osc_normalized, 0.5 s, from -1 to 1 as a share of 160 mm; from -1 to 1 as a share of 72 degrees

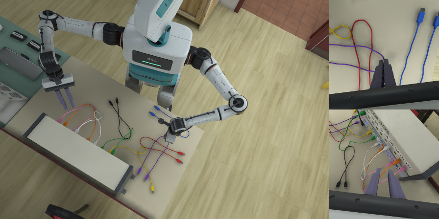R 445 -344 1029, 42 28 -87, 55 -84 0, 24. L 412 184 820, 0 -11 -99, -100 4 -1, 3. Base. Camera 786 82 2099, -39 4 -92, -22 97 13

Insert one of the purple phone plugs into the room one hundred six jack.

[0.000, 0.000, 0.000, 0.000, 0.000, 0.000, 0.63, -0.302, 0.173, -0.121, -0.002, -0.004, 0.000, 0.44, 0.000, 0.000, 0.000]
